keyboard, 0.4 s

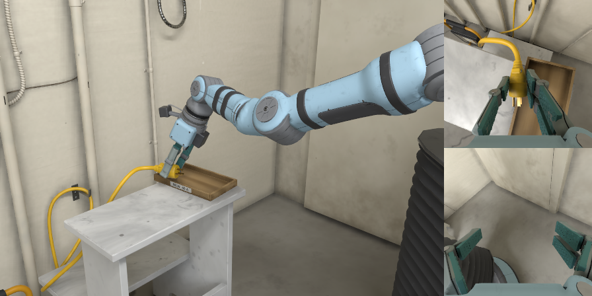R 875 523 869, -20 62 76, 96 29 2, 120. L -125 459 1040, -41 90 17, 39 1 92, 31. Camera 1017, 0 36 93, 100 -1 0

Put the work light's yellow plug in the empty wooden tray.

L> d35 f2 w32 q1 x31
